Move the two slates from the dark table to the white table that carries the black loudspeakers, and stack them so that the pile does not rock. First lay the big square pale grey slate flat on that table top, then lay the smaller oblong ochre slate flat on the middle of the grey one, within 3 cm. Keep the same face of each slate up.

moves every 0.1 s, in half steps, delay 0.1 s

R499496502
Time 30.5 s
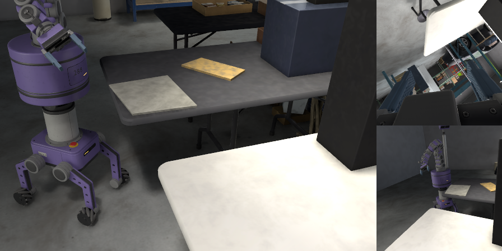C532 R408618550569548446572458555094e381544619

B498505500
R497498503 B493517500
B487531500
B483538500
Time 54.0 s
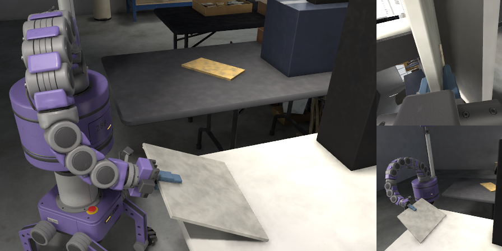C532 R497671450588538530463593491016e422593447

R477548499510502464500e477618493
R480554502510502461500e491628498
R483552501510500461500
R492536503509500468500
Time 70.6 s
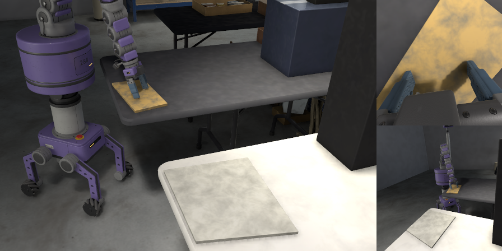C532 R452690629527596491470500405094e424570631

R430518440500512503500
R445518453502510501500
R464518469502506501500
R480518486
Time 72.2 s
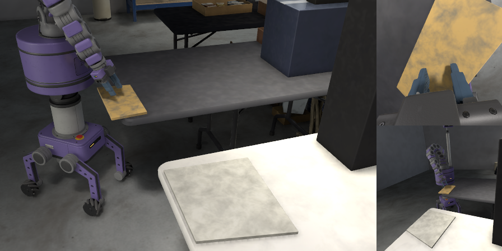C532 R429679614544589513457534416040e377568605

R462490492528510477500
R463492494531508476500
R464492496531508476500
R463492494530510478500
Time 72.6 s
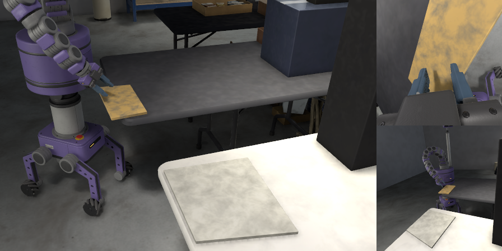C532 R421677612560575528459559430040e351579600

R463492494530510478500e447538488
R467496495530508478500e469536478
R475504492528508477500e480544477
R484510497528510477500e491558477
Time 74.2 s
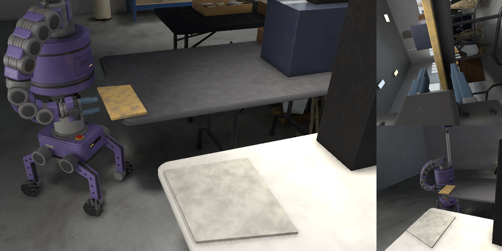C532 R410692608593499537500600501040e344635588

hold
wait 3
R500500503
hold
hold
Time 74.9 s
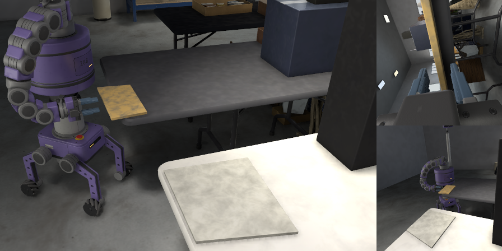C532 R410692608593500537500600500040e344635588

hold
R515496507500500500490e499500492
R534496516e509502489
R548494520
R556494524497500500500
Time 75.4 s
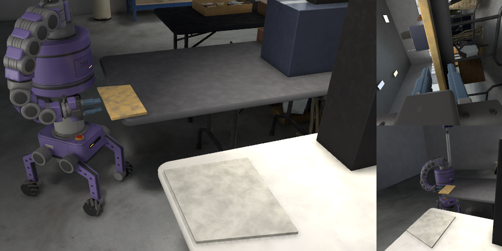C532 R413692609593500537500600500030e345635587

R550496522
R537496518
R519496511
hold
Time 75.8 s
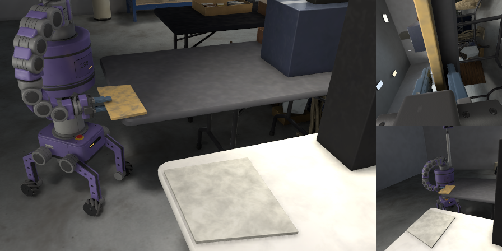C532 R425692614593500537500600499030e354635588

hold
R497498500500500500470
hold
hold
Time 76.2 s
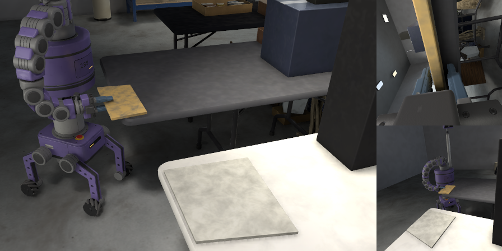C532 R425692614593500537500600500026e353635588

hold
hold
hold
R500484503
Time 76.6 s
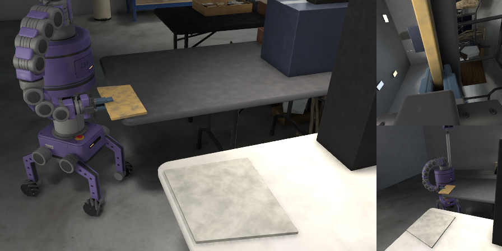C532 R425692614593500537500600500018e353635588

R500468503500500497500
R499448502
R499440502502500491500
R497442503
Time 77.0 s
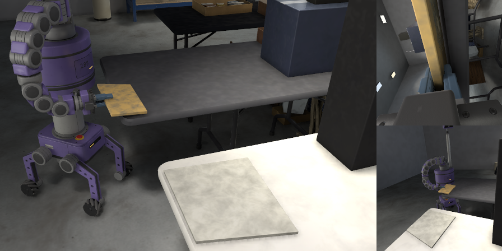C532 R425686613593502537498600499019e351629588

R499450504503500490500
R499468502
hold
hold
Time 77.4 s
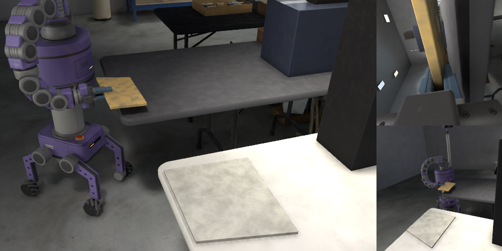C532 R425679614593500537500600500019e348623588

hold
hold
B502497500
B507492500
B512486500
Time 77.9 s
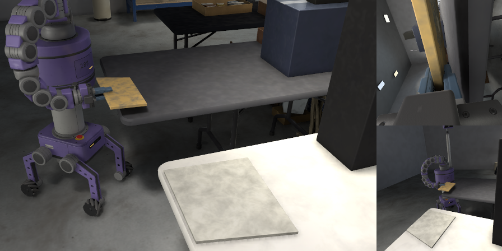C532 R425679613593500537500600500019e348624588

B516480501
B520475501
R497492497502500491500 B525470500
R497492497503500490500 B529466500
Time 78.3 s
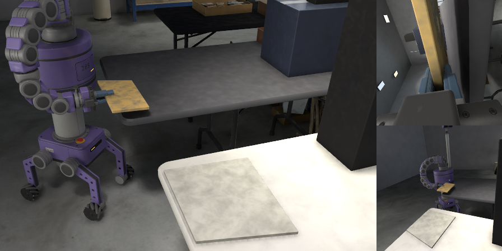C532 R428679604593500537500600500019e351624578

B532462501
B535458501
B538454501
B541451501
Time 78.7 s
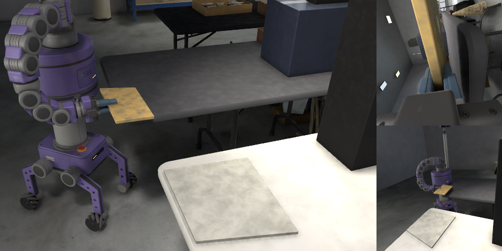C532 R435679584593498537502600500019e358625557

R498490499504500493500 B543449501
B544447501
B545446501
B546445501
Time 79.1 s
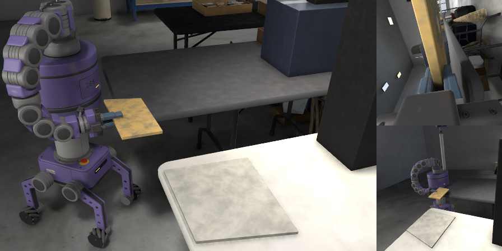C532 R445680556593498538502600501019e368625530

B546445501
R499490504502500491500 B545446501
B545447501
B543449501
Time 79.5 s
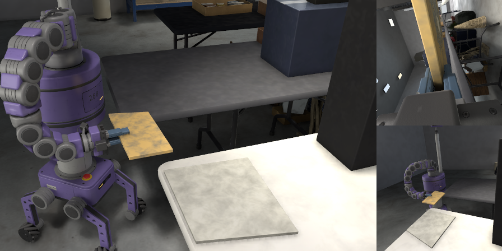C532 R454679526593497538503600501019e378625500

B541451501
B539453501
B536457500
B532461500
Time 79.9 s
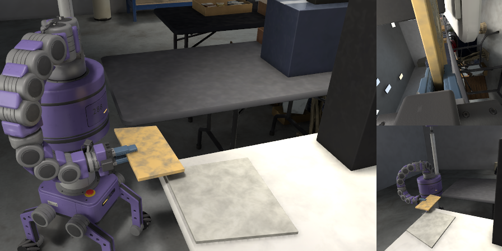C532 R464679500592497538503600501019e388626474

B529465501
B525470501
B521475500
B517480500
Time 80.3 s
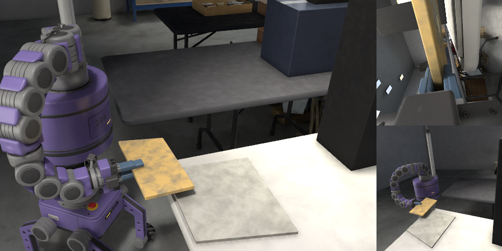C532 R471680481592497538503600501019e394625454

B512485500
B508491500
hold
hold
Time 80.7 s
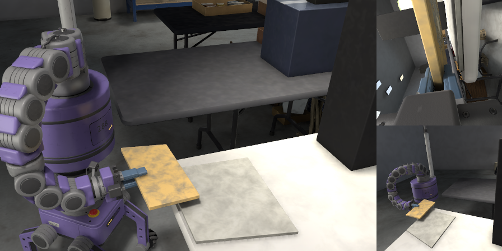C532 R473679472592497538503600501019e397625446

hold
hold
R498492499
hold
